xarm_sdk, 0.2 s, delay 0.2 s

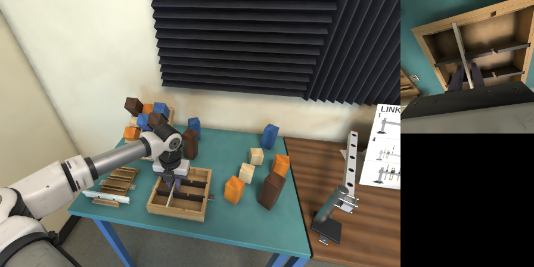R 681 1 36, 0 0 -100, -35 -94 0, 20. Base. Camera 255 -15 610, 77 -14 -63, -18 -98 0
arm.set_servo_cartesian([680.9, 1.1, 36.0, 179.9, 0.1, -20.4])
arm.set_gripper_position(157)
base.move(0.0, 0.0, 0.0)

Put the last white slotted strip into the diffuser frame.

arm.set_servo_cartesian([682.4, 35.8, 72.8, 180.0, -0.1, -30.8])
arm.set_gripper_position(218)
base.move(0.1, 0.0, 0.0)
